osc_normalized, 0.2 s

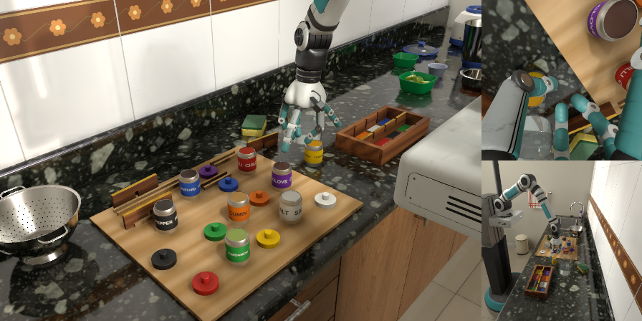R 581 -135 953, 4 8 -100, 100 2 4, 26, tips 0 -22 147, 112 -37 129, 12 17 146, -12 17 146, -113 -37 129. Base. Camera -30 664 1463, 63 -60 -50, -70 -71 -3

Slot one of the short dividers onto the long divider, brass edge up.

[0.132, 0.333, 0.010, -0.017, -0.009, -0.003, 0.67, 0.000, 0.000, 0.000, 0.000, 0.000, 0.000, 0.000, 0.000, 0.000, 0.000, 0.000, 0.000, 0.000, 0.000, 0.000, 0.000, 0.000, 0.000]
